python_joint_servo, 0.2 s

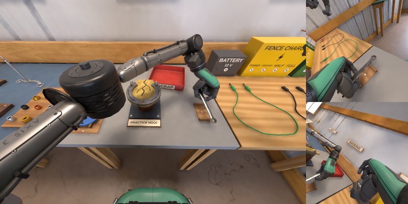R joints 107 115 -79 113 151 -47 -55, 446 -403 243, 52 39 -76, 62 44 65, 16, tips 17 25 106, 17 69 108, 6 43 75, -10 41 66, -21 39 59. L joints 101 -16 -85 37 121 -79 -53, 488 -211 54, -19 8 -98, 29 96 2, 0, tips 16 -41 106, 19 -50 108, 7 -45 63, -10 -43 57, -22 -42 51. Torso joints 170. Base. Head 0 34. Camera 183 0 371, 68 0 -73, 0 -100 0
right.servo_j([1.866, 2.014, -1.374, 1.974, 2.636, -0.814, -0.964])
right.gripper.move(0.016)
right.move_thumb(0.017, 0.025, 0.106)
right.move_index(0.017, 0.069, 0.108)
right.move_middle(0.006, 0.043, 0.075)
right.move_ring(-0.010, 0.041, 0.066)
right.move_little(-0.021, 0.039, 0.059)
left.servo_j([1.769, -0.280, -1.491, 0.638, 2.106, -1.386, -0.928])
left.gripper.move(0.000)
left.move_thumb(0.016, -0.041, 0.106)
left.move_index(0.019, -0.050, 0.108)
left.move_middle(0.007, -0.045, 0.063)
left.move_ring(-0.010, -0.043, 0.057)
left.move_little(-0.022, -0.042, 0.051)
torso.move(0.170)
base.move(0.000, 0.000, 0.000)
head.move(-0.001, 0.600)

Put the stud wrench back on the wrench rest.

right.move_index(0.017, 0.068, 0.108)
right.move_middle(0.006, 0.044, 0.074)
right.move_ring(-0.010, 0.041, 0.065)
right.move_little(-0.022, 0.039, 0.060)
left.servo_j([1.738, -0.319, -1.505, 0.576, 2.082, -1.396, -0.961])
left.move_thumb(0.020, -0.055, 0.097)
left.move_index(0.022, -0.037, 0.098)
left.move_middle(0.007, -0.044, 0.063)
